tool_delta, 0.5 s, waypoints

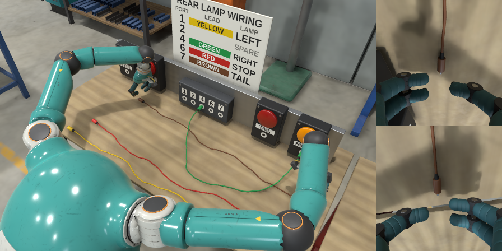R 416 872 554, 22 96 -19, 67 -1 74, 26, tips 0 -22 130, 12 21 131, -12 21 131. L -226 877 1133, -22 96 19, -68 -1 -74, 26, tips 0 22 130, 12 -21 131, -12 -21 131. Base. Camera 930, 0 69 72, 100 0 0

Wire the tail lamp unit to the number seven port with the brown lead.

R528497543500500499500t500500500i500500500m500500500 L522502540500500499500i500500500m500500500 B500500500
